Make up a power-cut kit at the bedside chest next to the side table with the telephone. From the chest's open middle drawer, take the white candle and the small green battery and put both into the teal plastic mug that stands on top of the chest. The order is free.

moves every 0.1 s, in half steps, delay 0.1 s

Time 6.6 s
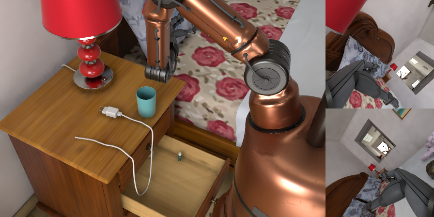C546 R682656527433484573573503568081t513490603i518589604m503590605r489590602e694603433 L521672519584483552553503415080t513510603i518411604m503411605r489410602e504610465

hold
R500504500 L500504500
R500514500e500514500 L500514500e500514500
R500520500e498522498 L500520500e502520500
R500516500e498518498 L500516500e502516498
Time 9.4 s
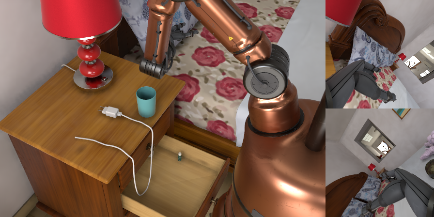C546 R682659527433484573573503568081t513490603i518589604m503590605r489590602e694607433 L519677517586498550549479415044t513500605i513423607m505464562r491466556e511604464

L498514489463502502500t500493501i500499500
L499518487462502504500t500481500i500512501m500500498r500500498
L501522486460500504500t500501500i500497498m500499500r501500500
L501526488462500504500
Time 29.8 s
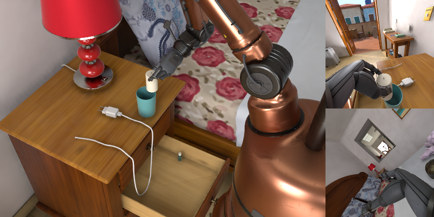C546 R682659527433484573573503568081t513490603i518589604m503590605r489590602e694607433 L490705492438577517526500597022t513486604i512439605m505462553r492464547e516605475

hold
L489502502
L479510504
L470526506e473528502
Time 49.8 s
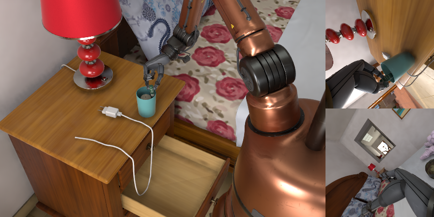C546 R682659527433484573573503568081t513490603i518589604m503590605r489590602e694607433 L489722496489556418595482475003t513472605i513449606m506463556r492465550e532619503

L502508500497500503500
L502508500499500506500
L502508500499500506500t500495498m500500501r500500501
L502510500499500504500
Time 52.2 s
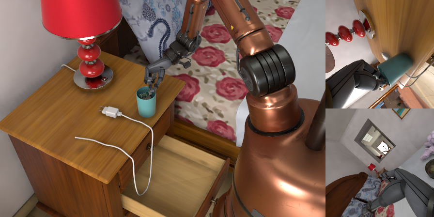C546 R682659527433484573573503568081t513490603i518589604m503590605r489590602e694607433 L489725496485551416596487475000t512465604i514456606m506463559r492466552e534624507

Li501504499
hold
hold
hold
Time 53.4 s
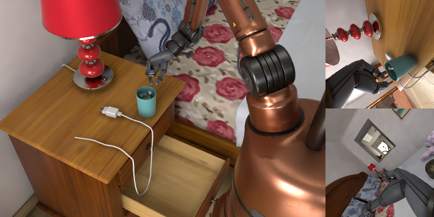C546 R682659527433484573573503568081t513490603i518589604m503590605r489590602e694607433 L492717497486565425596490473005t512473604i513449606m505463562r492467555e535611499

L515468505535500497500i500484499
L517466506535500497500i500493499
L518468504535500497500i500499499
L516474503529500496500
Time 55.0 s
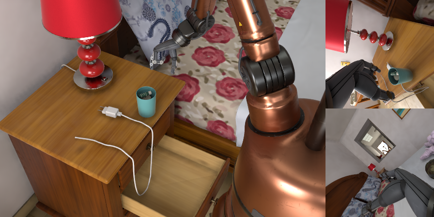C546 R682659527433484573573503568081t513490603i518589604m503590605r489590602e694607433 L498705500489592463595499470041t512497604i512425605m505463562r492466555e536593477

hold
hold
hold
hold
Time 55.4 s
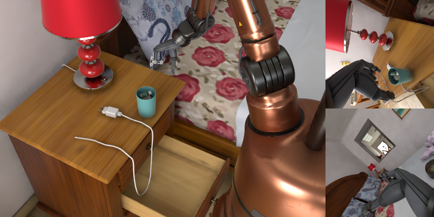C546 R682659527433484573573503568081t513490603i518589604m503590605r489590602e694607433 L498705500489592463595499470041t512497604i512425605m505463562r492466555e536593477

done
